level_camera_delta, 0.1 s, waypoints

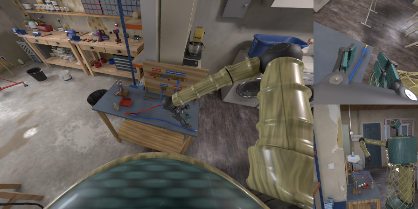R 222 648 406, 64 76 -9, -15 1 -99, 60. Head 0 49. Camera 1624, 0 75 66, 100 0 0

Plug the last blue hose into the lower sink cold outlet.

R517516501500508500500 E501500
